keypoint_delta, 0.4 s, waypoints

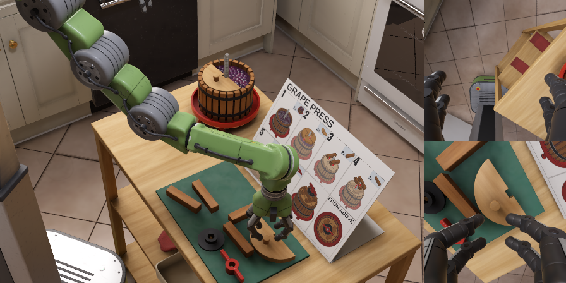R 151 1224 910, 0 100 0, 100 0 -3, 28, tips 18 -22 146, 18 22 146, -18 22 147, -18 -21 146. L -267 1045 1676, 0 100 0, 92 0 -38, 126, tips 18 74 147, 18 -74 147, -18 -74 147, -18 74 147. Base. Camera 1328, 1 71 71, 100 -1 0

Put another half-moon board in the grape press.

R501564501496499501505499501t500499500i500500500m500500500r500500500 L500500500 B500500500
